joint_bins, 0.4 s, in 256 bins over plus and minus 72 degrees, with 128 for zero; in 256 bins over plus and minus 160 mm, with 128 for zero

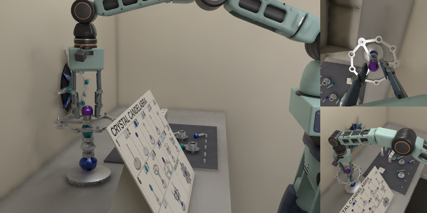R joints -7 63 7 42 -6 75 -104, 704 113 1011, 0 0 -100, 90 44 0, 44. Torso joints 444. Base. Camera 337 1082 1268, 15 -96 -23, -99 -16 2

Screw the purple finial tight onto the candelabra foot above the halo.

128 128 128 128 128 128 126 40 128 128 128 128
